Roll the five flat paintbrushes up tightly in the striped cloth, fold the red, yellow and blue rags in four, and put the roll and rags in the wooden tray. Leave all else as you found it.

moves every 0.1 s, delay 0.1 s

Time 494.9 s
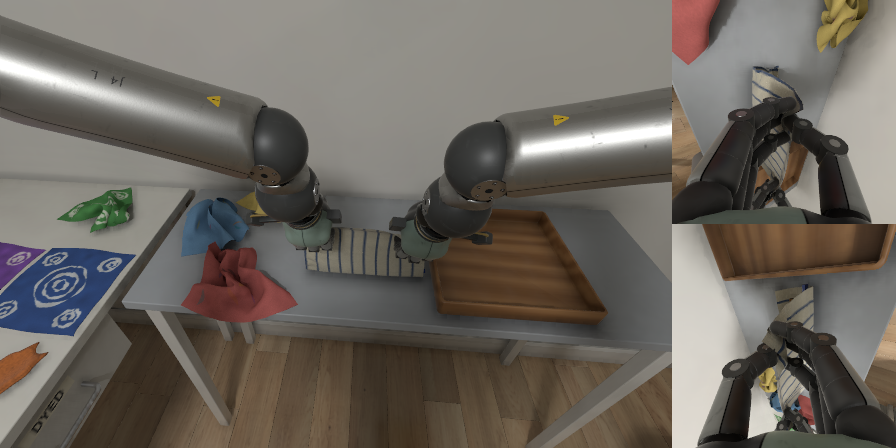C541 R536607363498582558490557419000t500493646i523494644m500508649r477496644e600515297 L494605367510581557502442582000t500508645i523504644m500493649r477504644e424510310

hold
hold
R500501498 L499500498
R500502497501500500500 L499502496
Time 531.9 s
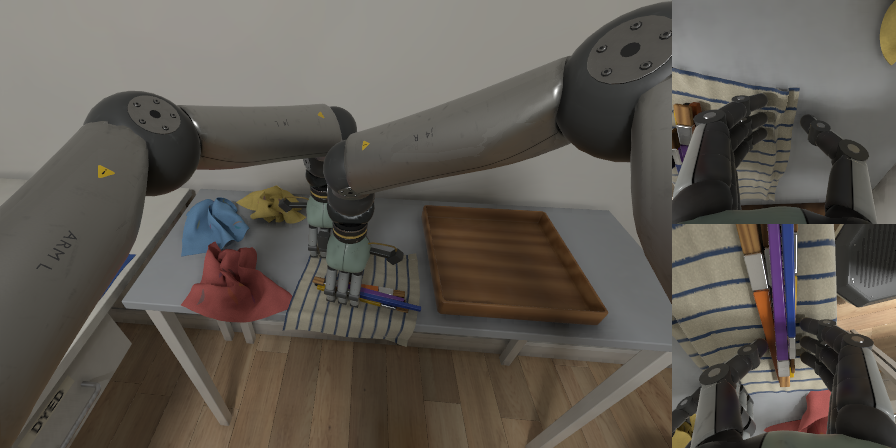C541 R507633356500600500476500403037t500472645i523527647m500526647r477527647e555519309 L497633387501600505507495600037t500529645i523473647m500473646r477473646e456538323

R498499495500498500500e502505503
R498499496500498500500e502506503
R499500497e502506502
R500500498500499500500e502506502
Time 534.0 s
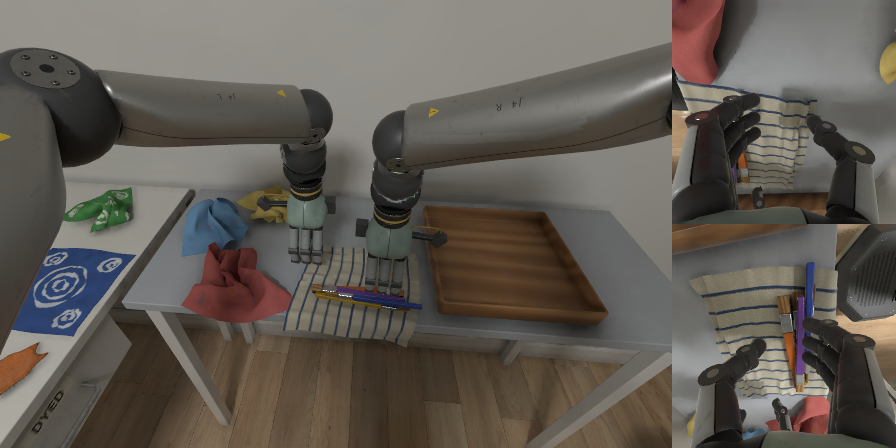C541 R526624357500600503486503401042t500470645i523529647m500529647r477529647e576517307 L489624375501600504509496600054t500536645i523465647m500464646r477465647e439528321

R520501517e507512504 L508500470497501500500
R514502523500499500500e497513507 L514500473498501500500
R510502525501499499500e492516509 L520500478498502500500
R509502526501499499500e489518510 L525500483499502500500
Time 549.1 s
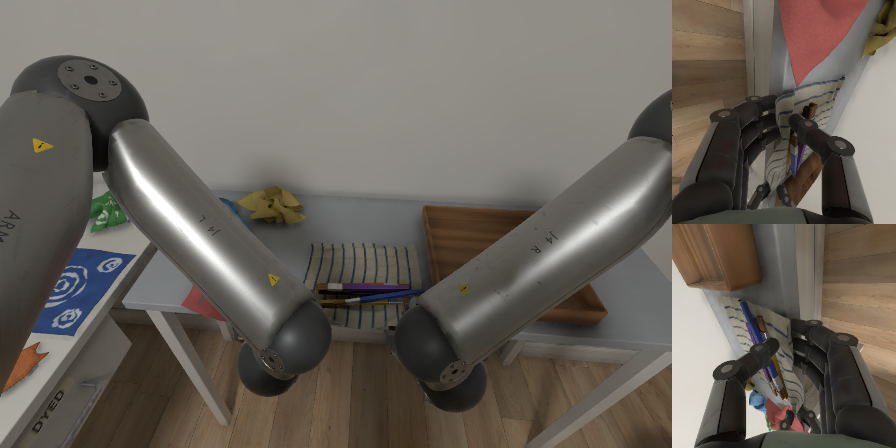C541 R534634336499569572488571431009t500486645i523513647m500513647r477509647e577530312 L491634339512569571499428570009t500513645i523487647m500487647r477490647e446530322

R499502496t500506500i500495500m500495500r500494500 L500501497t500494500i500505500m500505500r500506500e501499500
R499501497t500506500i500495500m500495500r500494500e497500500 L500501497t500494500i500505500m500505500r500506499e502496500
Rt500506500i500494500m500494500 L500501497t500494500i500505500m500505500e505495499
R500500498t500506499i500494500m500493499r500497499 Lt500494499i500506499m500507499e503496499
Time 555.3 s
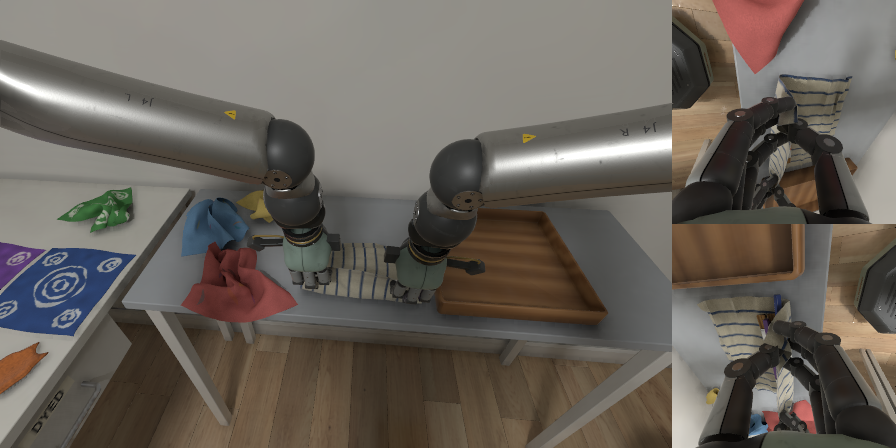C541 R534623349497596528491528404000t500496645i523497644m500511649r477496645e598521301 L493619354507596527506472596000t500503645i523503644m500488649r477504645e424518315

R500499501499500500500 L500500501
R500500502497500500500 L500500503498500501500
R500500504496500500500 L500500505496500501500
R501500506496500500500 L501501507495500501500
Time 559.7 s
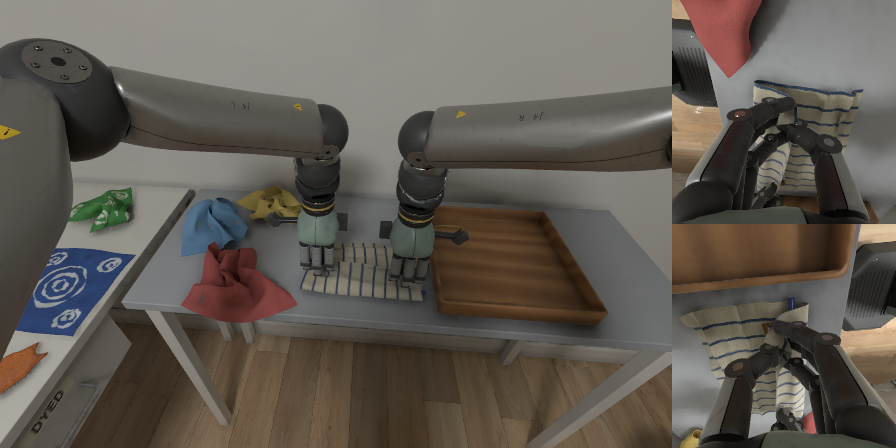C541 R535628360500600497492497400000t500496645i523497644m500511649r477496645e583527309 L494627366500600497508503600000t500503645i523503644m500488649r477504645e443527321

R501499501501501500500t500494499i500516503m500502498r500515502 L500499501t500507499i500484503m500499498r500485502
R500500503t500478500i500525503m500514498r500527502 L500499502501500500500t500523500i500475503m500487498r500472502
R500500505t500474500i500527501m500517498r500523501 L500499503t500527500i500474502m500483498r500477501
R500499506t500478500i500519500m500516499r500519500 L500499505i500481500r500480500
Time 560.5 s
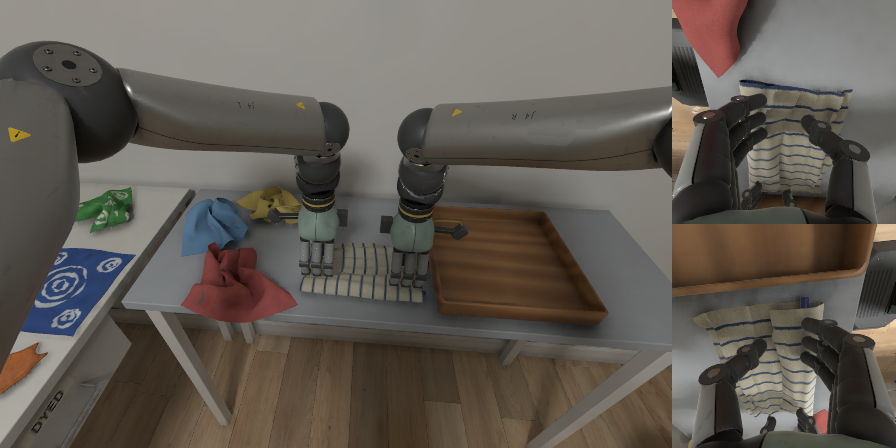C541 R536628364500600498492498400041t500470645i523528647m500528647r477527647e581528310 L494627370500600498507502600041t500530645i523472647m500471647r477473646e445528321

R500499508 L500499507
R501499509 L500499507
R501499508 L501499506
R501499508 L501499506
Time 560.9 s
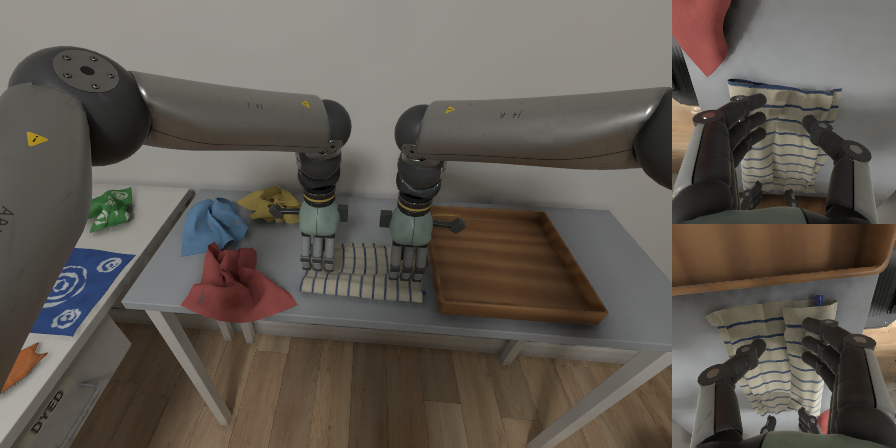C541 R536628368500600498492498400042t500470645i523529647m500529647r477529647e578529311 L494627373500600498507502600042t500531645i523472647m500471647r477471646e447529321

R501498508 L500498506
R501497508 L500497507
R501496509 L501497507
R501495510 L501495508
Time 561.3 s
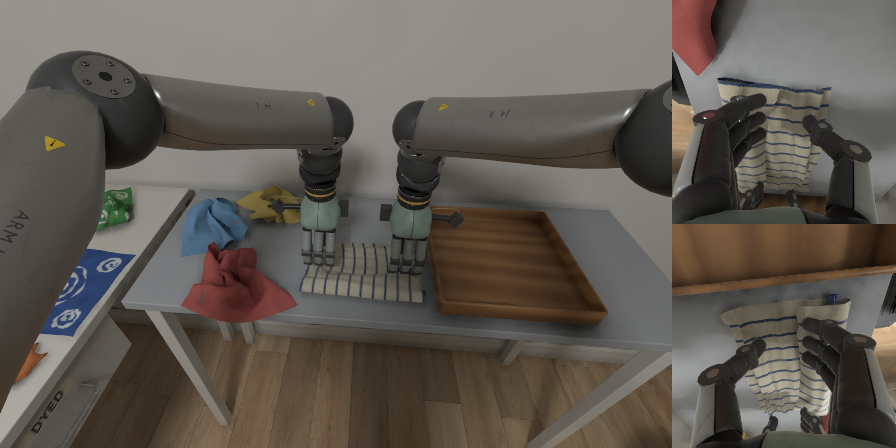C541 R536628372500600498492498400042t500470645i523529647m500529647r477529647e575530312 L495627377500600498507502600042t500531645i523472647m500471647r477471646e450529321

R501494510 L500494509
R501493510 L500493508
R501492509 L501493507
R500492508 L501493506
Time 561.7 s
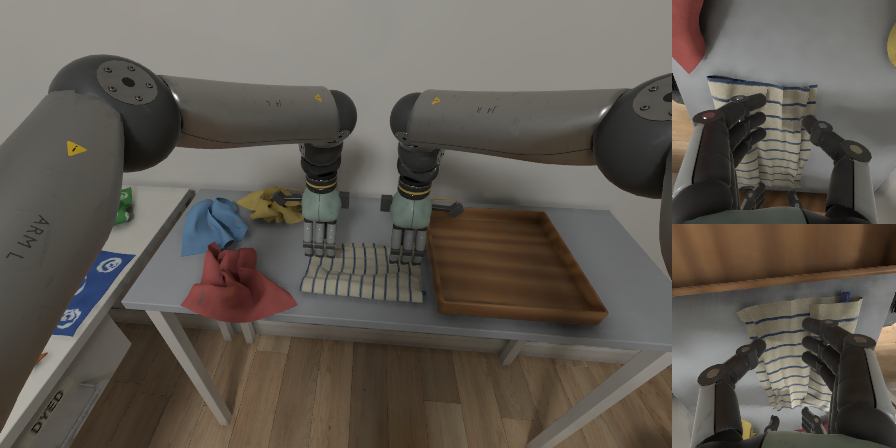C541 R537625377500600498492498400042t500470645i523529647m500529647r477529647e570530312 L495625381500600498507502600042t500531645i523472647m500471647r477471646e454530321

R500493506 L500494505
R500496503 L500496503
L500498500
hold
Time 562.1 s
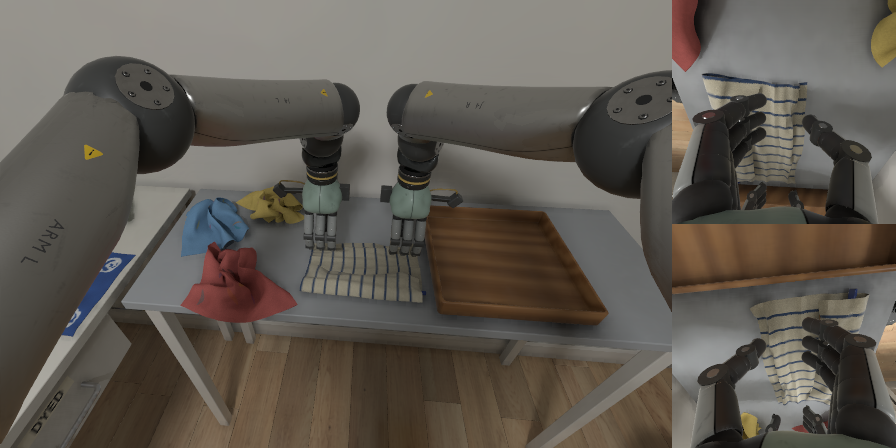C541 R537623380500600498492498400042t500470645i523529647m500529647r477529647e566530313 L495623383500600498507502600042t500531645i523472647m500471647r477471646e457530321

hold
R500500499t500502500i500498500m500498500r500498500 L500500499t500499500i500502500m500502500r500501500
R501502499t500503500i500499500m500499500 L500502499i500501500m500501500
R501505499t500507498i500497499m500497499r500496499 L500506498t500494499i500503499m500503499r500503500
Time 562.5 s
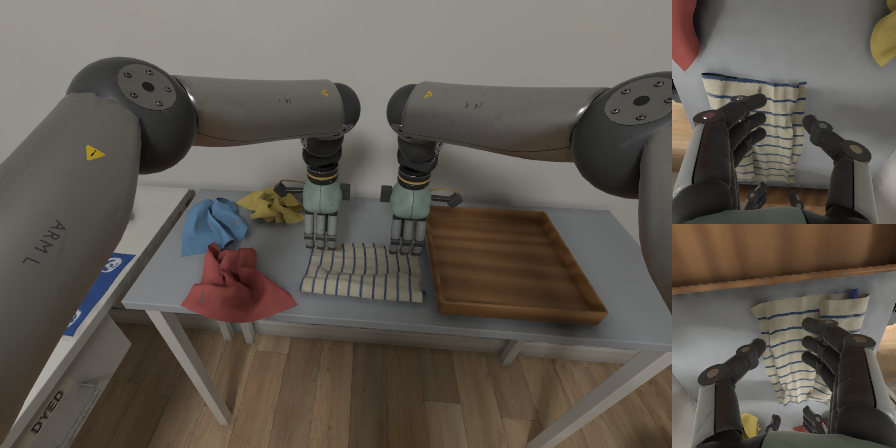C541 R537623380500600498492498400041t500470645i523528647m500528647r477528647e566530313 L496623383500600498507502600041t500531645i523472647m500472647r477472646e457530321

R501507500t500501500i500499500m500499500r500499500 L499508498t500498500i500501500m500502500r500502500
R500509500i500499500m500499500 L499509499t500496500i500503500m500503500r500502500
R500510500 L500510500t500500501i500500501m500500501r500500501
R500511500501499500500 L500511499
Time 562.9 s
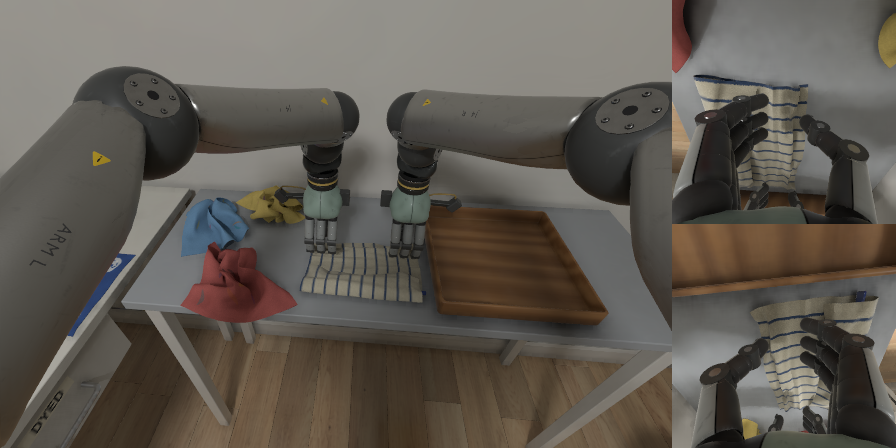C541 R537627381500600498492498400037t500473645i523527646m500527646r477526647e566533313 L496627384500600498507502600035t500527645i523475646m500474646r477474646e457532321

R500511500 L500511498t500501500i500499500m500499500
R500510499 L500509499
R500508499 L500508499
R500506499 L500505499r500500499
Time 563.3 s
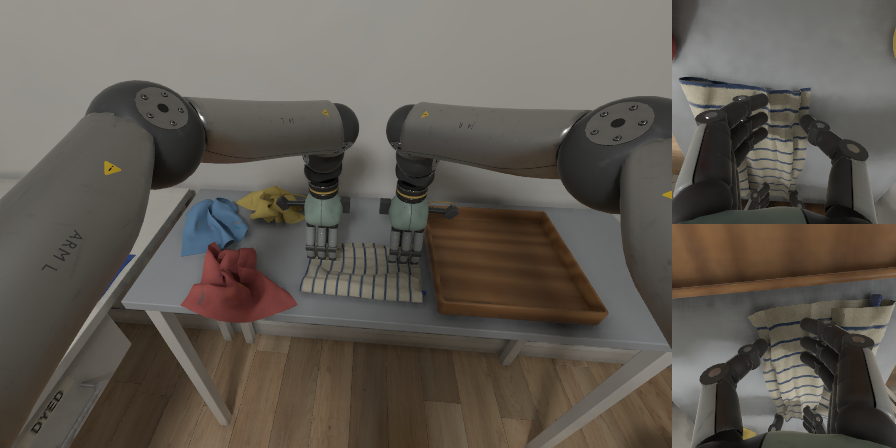C541 R537632381500600499493499400037t500472645i523527646m500527646r477526647e566536314 L496631384500600498507502600036t500528645i523474647m500473647r477473647e458535322

R500503498 L499503498
hold
hold
R500499499
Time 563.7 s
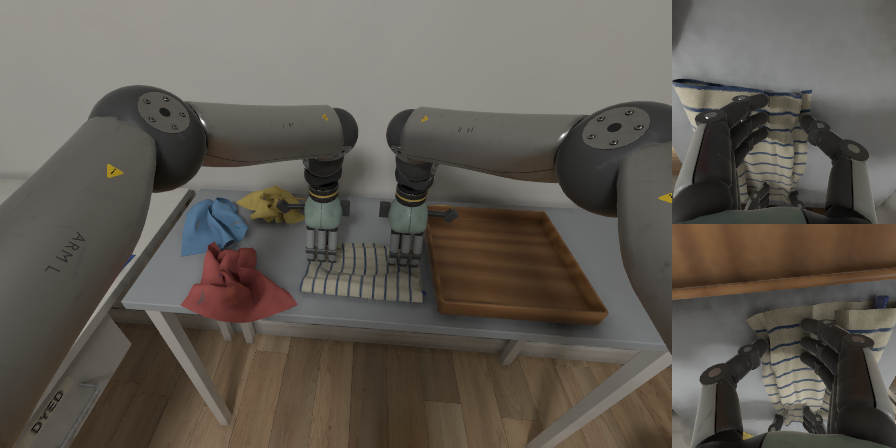C541 R537633381500600499493499400037t500472645i523527646m500527646r477526647e566537314 L496633384500600498507502600037t500528645i523474647m500473647r477474646e458537322

L500499499
hold
L500499498500501500500
hold
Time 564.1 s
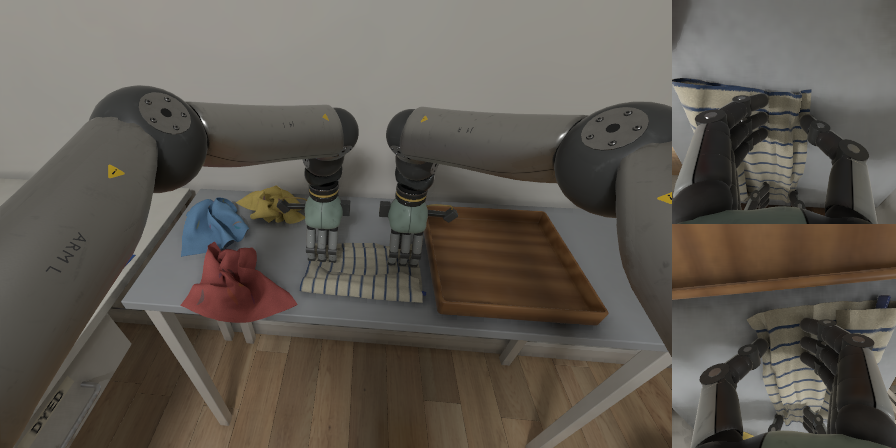C541 R537633382500600499493499400037t500472645i523527646m500527646r477526647e566537314 L496633384500600498508502600037t500528645i523474647m500473647r477474646e458537322

R500501498 L499500498
R500502498 L499502499
R500503498 L499503499
L500503498
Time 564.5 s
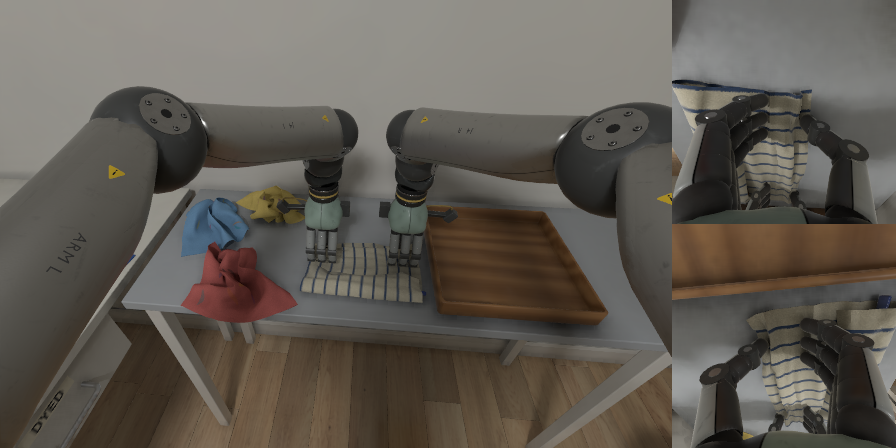C541 R537634382500600499493499400037t500472645i523527646m500527646r477526647e566537315 L496633384500600498508502600036t500527645i523474647m500473647r477474646e458537323

R500503498 L500504498
L499503498t500501501
hold
Lt500502501
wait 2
Rt500499500
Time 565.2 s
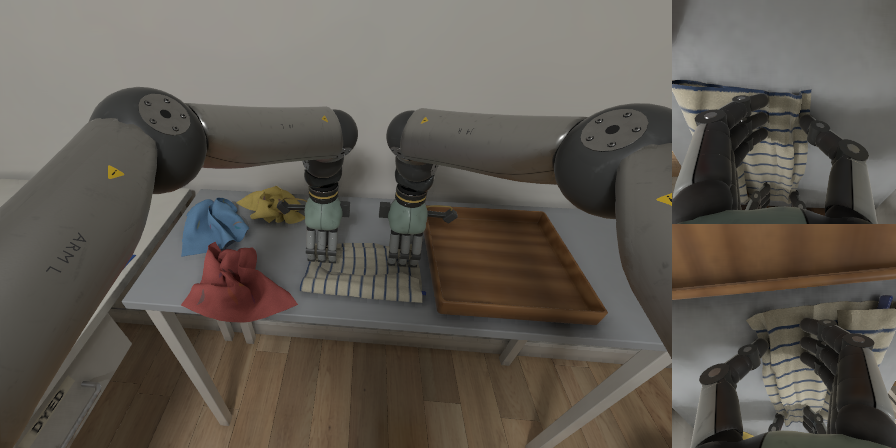C541 R537634382500600500493500400037t500472645i523527646m500527646r477526647e566537315 L496634384500600499508501600036t500527645i523474647m500473647r477473646e458537323

hold
Lt500503501
hold
Rt500501500i500499500m500499500r500498500 Lt500500501i500502500m500502500r500501500
Rt500504500i500496500m500495500r500495500 Lt500496500i500505500m500505500r500504500
hold
R500503498t500504500i500496500m500496500r500495500 Lt500496500i500505500m500505500r500504500
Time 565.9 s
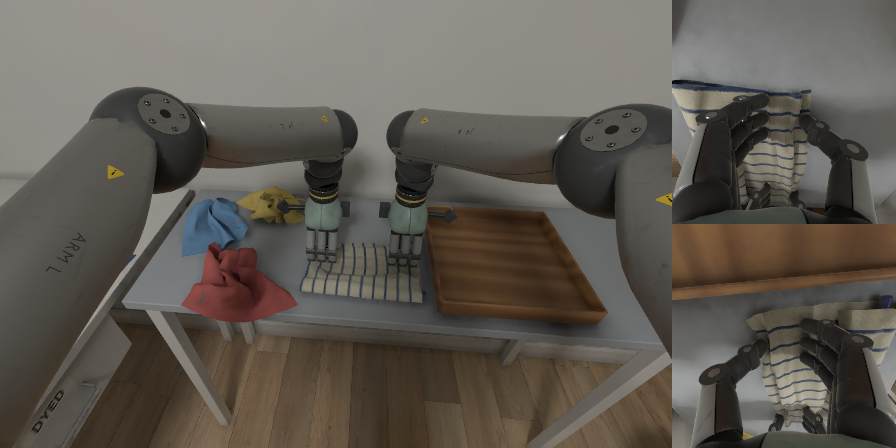C541 R537634382500600499493499400035t500473645i523526646m500525646r477525647e566537315 L496633384500600499508501600034t500527645i523475647m500475647r477475646e458537323

R500503498499500500500t500504500i500496500m500496500r500495500 Lt500496500i500505500m500505500r500504500
Rt500504500i500496500m500496500r500495500 Lt500496500i500505500m500505500r500504500
Rt500504500i500496500m500496500r500495500 L500503498498500500500t500496500i500505500m500505500r500504500
Rt500504500i500496500m500496500r500495500 Lt500496500i500505500m500505500r500504500
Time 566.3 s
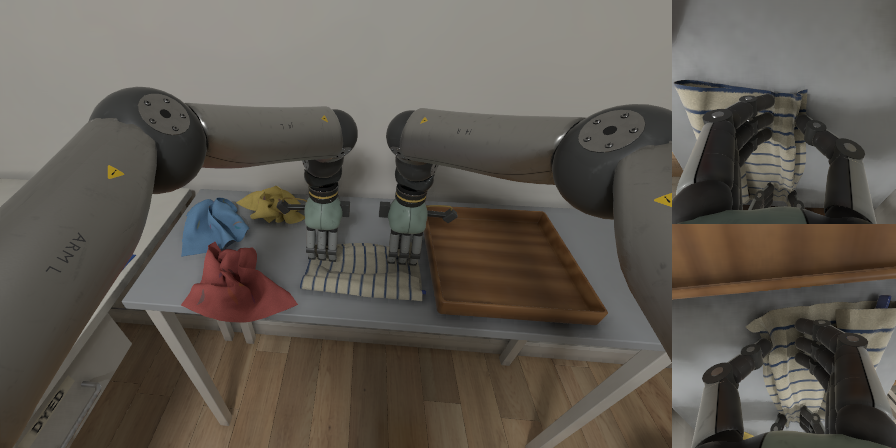C541 R537634382500600499493499400026t500477644i523521646m500520646r477519646e566537315 L496634384500600499508501600024t500522644i523481647m500481647r477480646e458537323

Ri500496500m500496500r500495500 Li500505500m500505500r500504501
Rt500503501i500496500m500496500r500495500 Lt500497501i500505500m500505500r500504500
Rt500503501i500496500m500496500r500495500 Lt500497501i500505500m500505500r500505500
Rt500503500i500496500m500496500r500495500 Lt500497501i500505500m500505500r500505500
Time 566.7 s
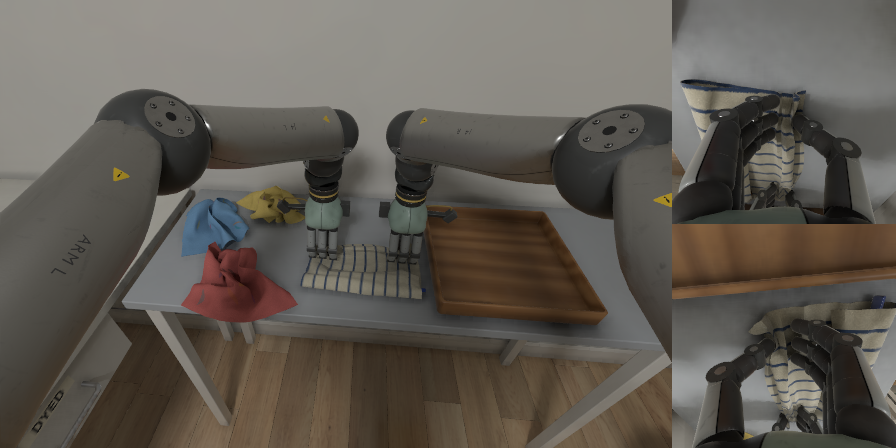C541 R537634382500600499493499400018t500481644i523516646m500516646r477514646e566538315 L496634384500600497508503600014t500519644i523487647m500486647r477484647e459537323

Rt500504500i500496500m500496500r500495500 Lt500496500i500505500m500505500r500505500
Rt500504500i500496500m500496500r500495500 Lt500496500i500505500m500505500r500505500
Ri500496500m500496500r500495500 L499503497t500496501i500505500m500505500r500505500
Rt500503501i500496500m500496500r500495500 Lt500497501i500505500m500505500r500505500
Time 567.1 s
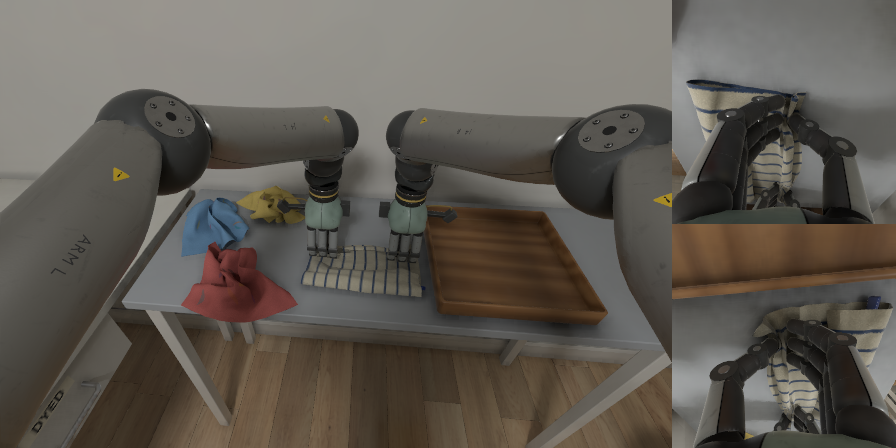C541 R537634382500600499493499400009t500485644i523512646m500511646r477508646e566537315 L496634384500600497508503600004t500514644i523493647m500492647r477490647e459537323

Rt500503501i500496500m500496500r500495500 Lt500496501i500505500m500505500r500505500
Rt500503500i500496500m500496500r500495500 Lt500496500i500505500m500505500r500505500
Rt500504500i500496500m500496500 Lt500499500m500503499r500505500
Rt500504500i500496500m500495500 Lt500496498i500502499m500504498r500501499
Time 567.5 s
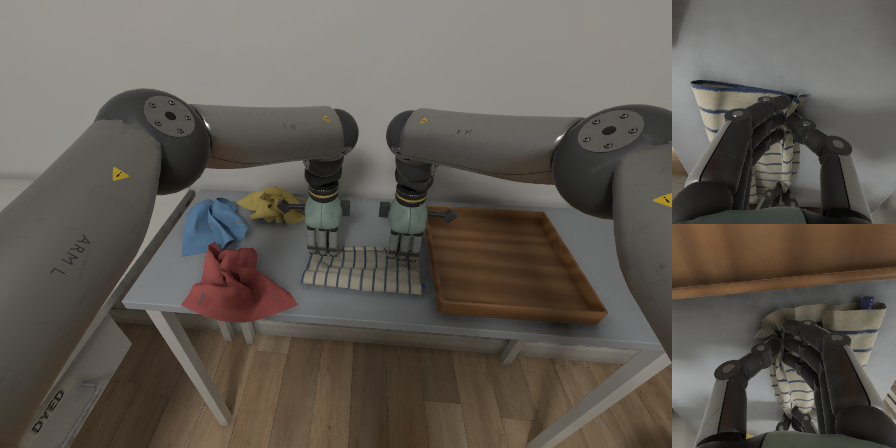C541 R537634382500600499493499400001t500488644i523507646m500507646r477503647e566538315 L496633384500600497508503600000t500512645i523498647m500495648r477495647e459537323

Rt500502500i500495500m500495500 L499503498t500491496i500504498m500507497r500503498
Rt500499500i500495500m500499500 Lt500486494i500506497m500509496r500505497
Rt500505498i500499499m500496498r500497499 Lt500485494m500510496
Rt500510496i500498498m500494497r500495498
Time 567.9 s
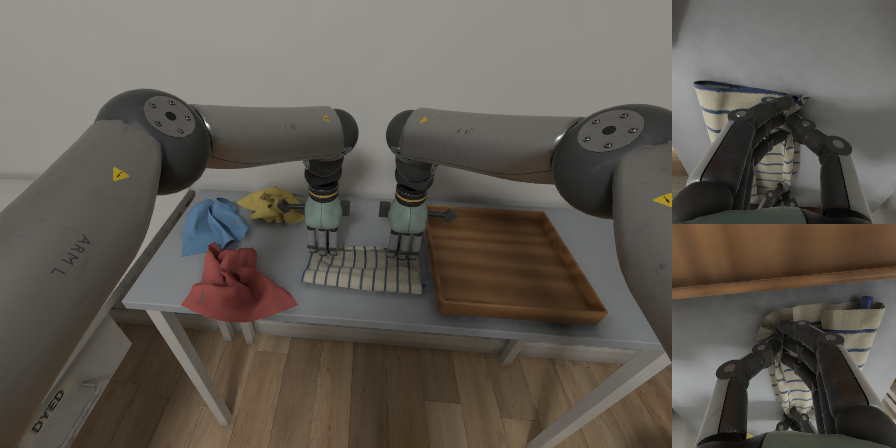C541 R537634382500600499493499400000t500488645i523502647m500506647r477501647e566537315 L496633384500600497508503600000t500511645i523502645m500495647r477499645e459537323

Rt500514494i500496497m500492496r500493497
hold
hold
Ri500499500
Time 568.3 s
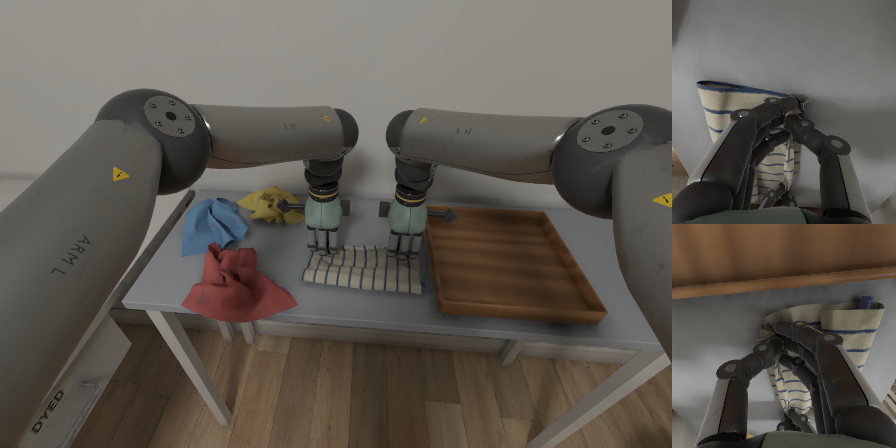C541 R537634382500600499493499400000t500490645i523499644m500507647r477498646e566537315 L496633384500600497508503600000t500510645i523505644m500494648r477501644e459537323

Rm500490497
hold
hold
R501502497 L499502497500500500500
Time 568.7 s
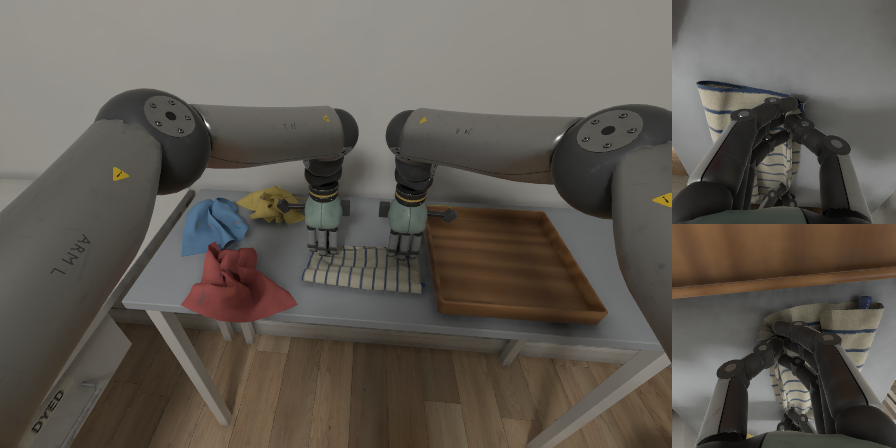C541 R537634382500600499493499400000t500490645i523498644m500507647r477497646e566537315 L496633384500600497508503600000t500510645i523505644m500494648r477501644e459537323

R501501497 L499501497501500500500
R500499497501501499500e502506501 L499498497502500500500e496504502
R500496496502501499500e506504500 L500496496502499500500e494503502
R501493496502500500500 L500493496503499500500e494499501
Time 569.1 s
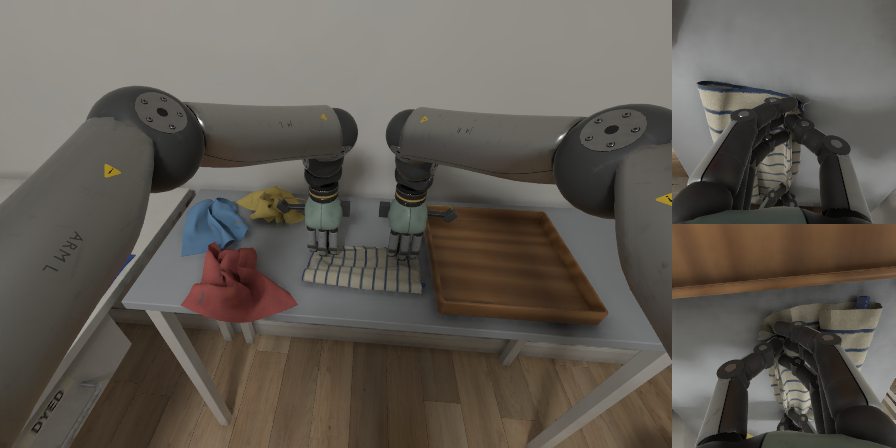C541 R537633382500600500492500400000t500490644i523498644m500507648r477497645e566538315 L496633384500600499508501600000t500510645i523505644m500493648r477501644e457537323

R501491496503500500500 L500492496503500500500
R500492496 L500492496503500500500
R500494498502500499500 L499494497503500500500
R500496498 L499496498
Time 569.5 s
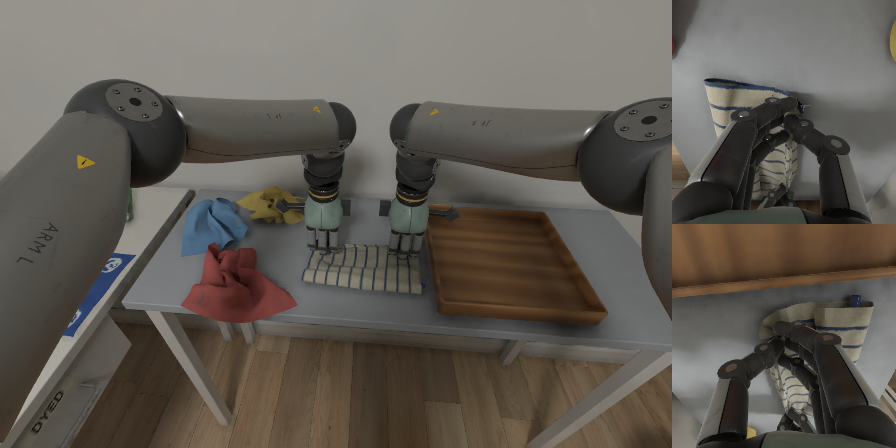C541 R537631381500600503492503400000t500491644i523498644m500508648r477497645e571535314 L496630383500600503507497600000t500510645i523505644m500493648r477502644e452535323

hold
hold
hold
hold
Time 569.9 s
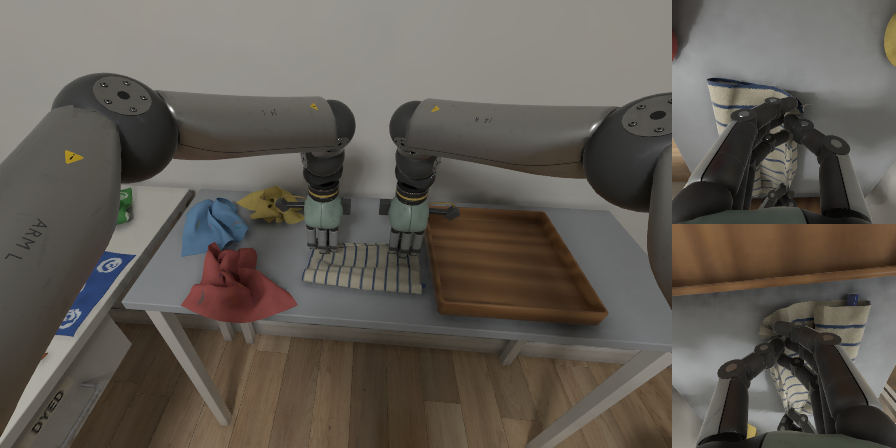C541 R537630380501600504492504400000t500491644i523498644m500508648r477497645e571535314 L496629383500600505508496600000t500510645i523505644m500493648r477502644e451534323

hold
hold
hold
hold
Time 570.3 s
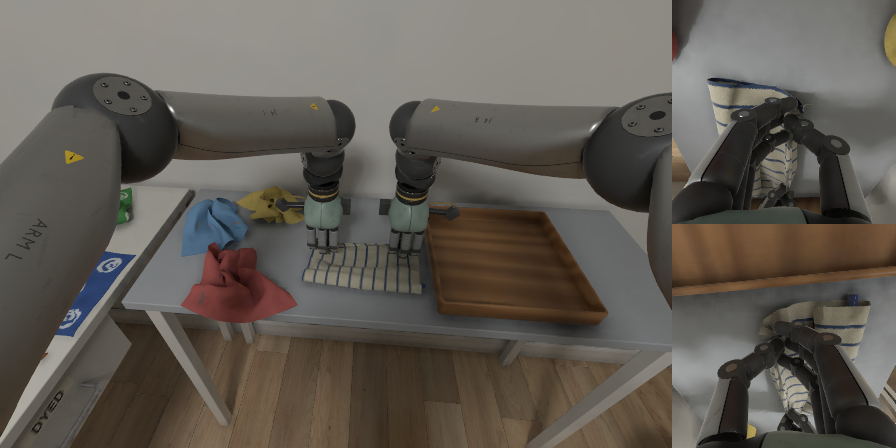C541 R537630380501600504492504400000t500491644i523498644m500508648r477497645e571535314 L496629382500600504508496600000t500510645i523505644m500493648r477502644e451534323

hold
hold
hold
hold
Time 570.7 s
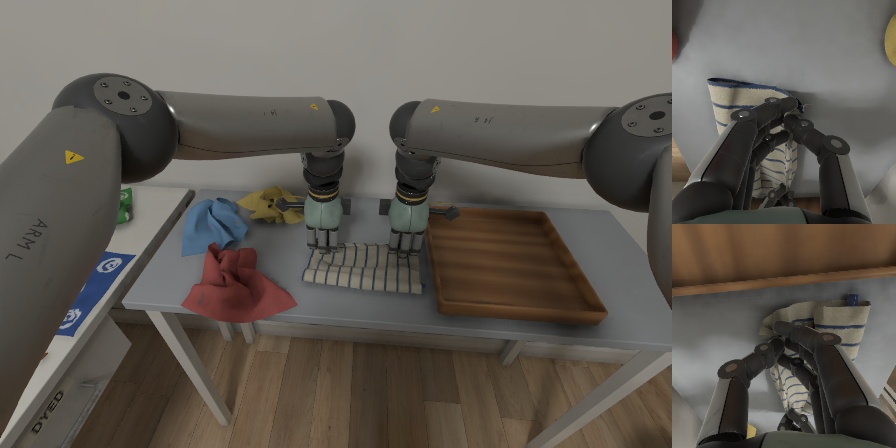C541 R537630380501600504492504400000t500491644i523498644m500508648r477497645e571535314 L496629382500600504508496600000t500510645i523505644m500493648r477502644e451534323

hold
hold
hold
hold
hold
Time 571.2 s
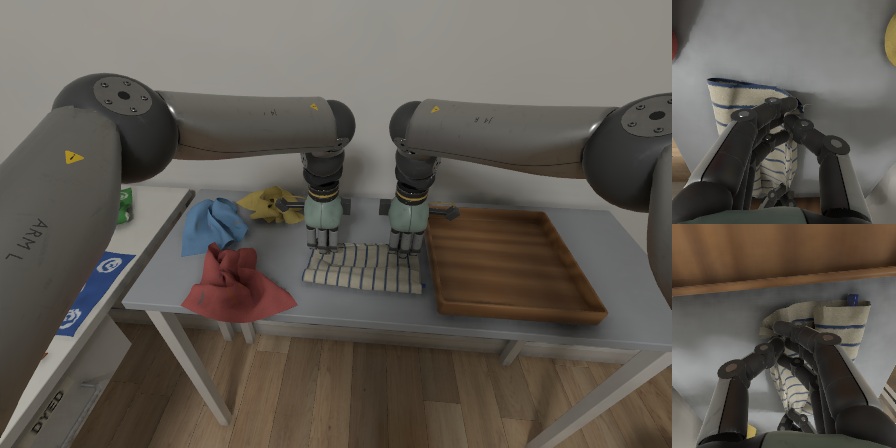C541 R537630380501600504492504400000t500491644i523498644m500508648r477497645e571535314 L496629382500600504508496600000t500510645i523505644m500493648r477502644e451534323

hold
hold
hold
hold
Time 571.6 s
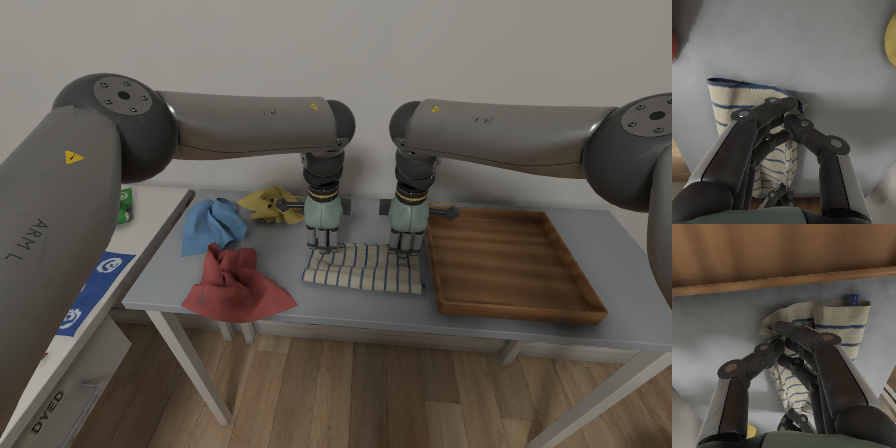C541 R537630380501600504492504400000t500491644i523498644m500508648r477497645e571535314 L496629382500600504508496600000t500510645i523505644m500493648r477502644e451534323

hold
hold
hold
hold
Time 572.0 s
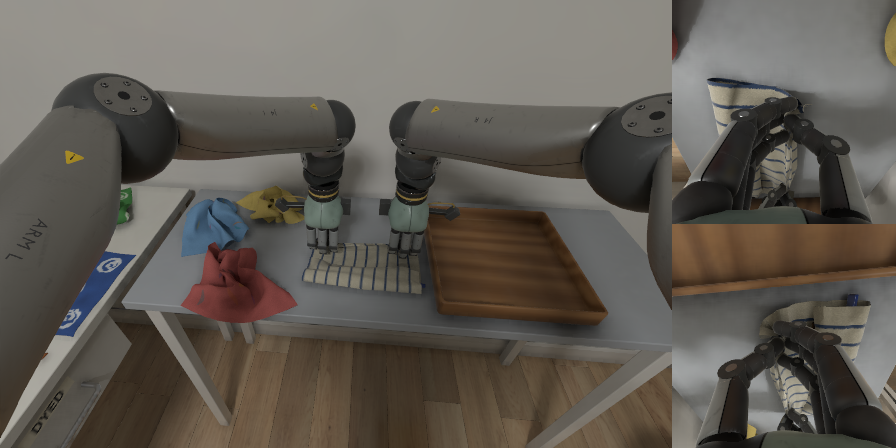C541 R537630380501600504492504400000t500491644i523498644m500508648r477497645e571535314 L496630382500600504508496600000t500510645i523505644m500493648r477502644e451534323

hold
hold
hold
hold
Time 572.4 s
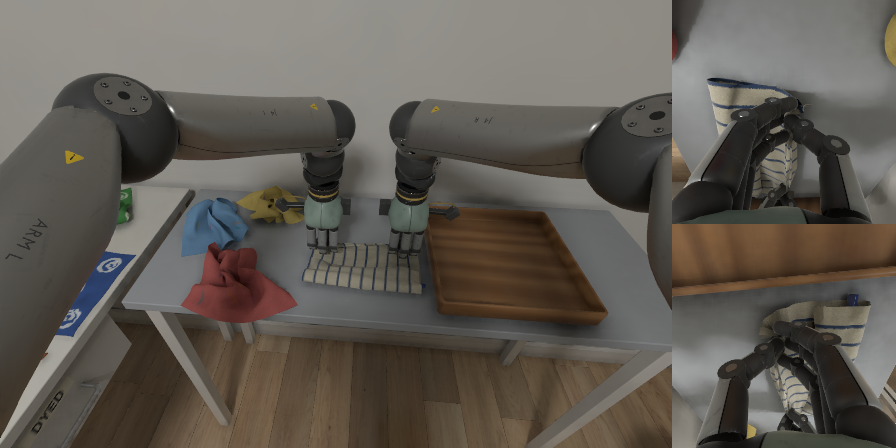C541 R537630380501600504492504400000t500491644i523498644m500508648r477497645e571535314 L496630382500600504508496600000t500510645i523505644m500493648r477502644e451534323

hold
hold
hold
hold
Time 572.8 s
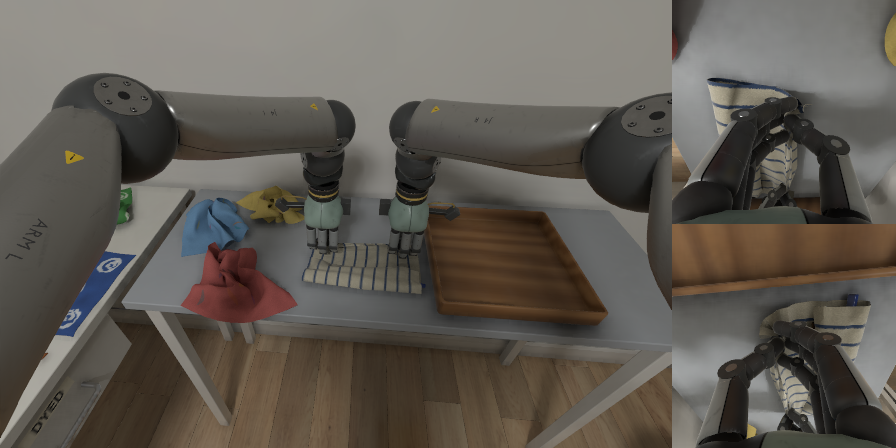C541 R537630380501600504492504400000t500491644i523498644m500508648r477497645e571535314 L496630382500600504508496600000t500510645i523505644m500493648r477502644e451534323

hold
hold
hold
hold
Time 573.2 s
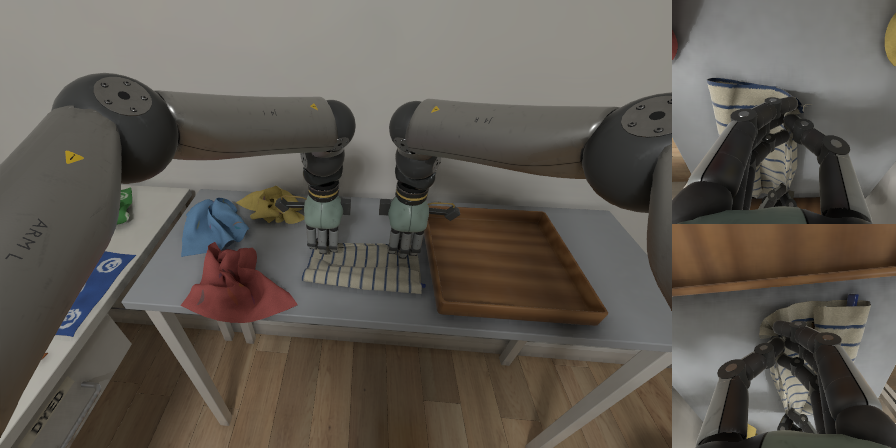C541 R537630380501600504492504400000t500491644i523498644m500508648r477497645e571535314 L496630382500600504508496600000t500510645i523505644m500493648r477502644e451534323

hold
R500498498 L500498498
R500497498501500500500 L499497497501500500500
R500496497 L499495496
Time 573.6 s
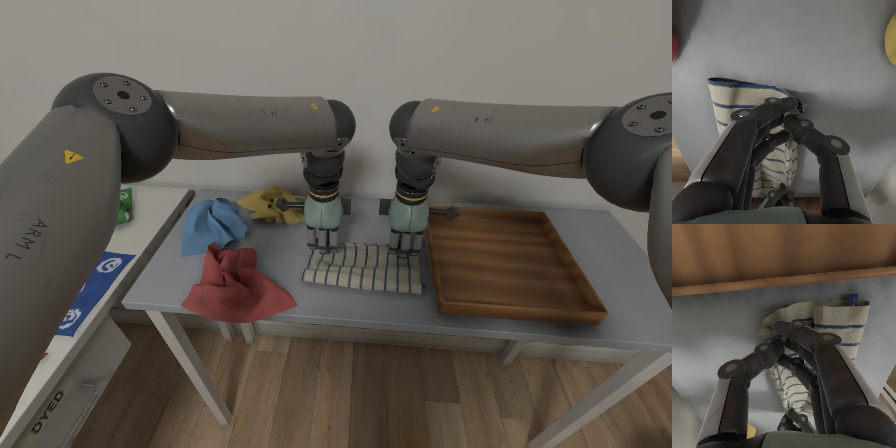C541 R537630380501600504492504400000t500491644i523498644m500508648r477496645e571535313 L496629382500600505508495600000t500510645i523505644m500493648r477502644e451534323

R500495496502501500500 L499494495502500499500
R500493495502501500500 L500493495
R499492495502500500500 L500492494502500500500
R499492495502500500500 L499491494502500500500
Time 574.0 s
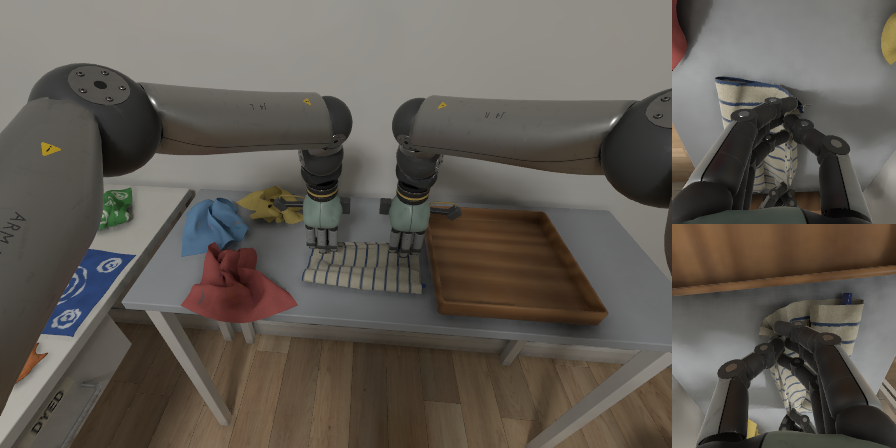C541 R537628379501600506492506401000t500491644i523498644m500508648r477496645e574533313 L496627381501600507508493599000t500510645i523505644m500493648r477502644e448532322

R500493494502500500500 L499491494502500500500
R500493494502500500500 L499492494502500500500
R499493494503500501500 L499492493502500499500
R499493493503500501500 L499493492502500499500
